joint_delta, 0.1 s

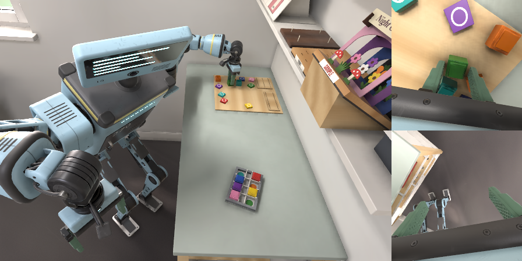R joints 12 130 34 98 128 -90 28, 466 -372 271, 0 0 -100, 0 -100 0, 110. L joints 121 123 -91 94 -89 88 23, 173 723 38, 0 0 -100, -79 61 0, 43. Torso joints 321. Base. Camera 782 -451 856, -42 58 -70, 78 63 5

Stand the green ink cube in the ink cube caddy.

L500500500500500500500467
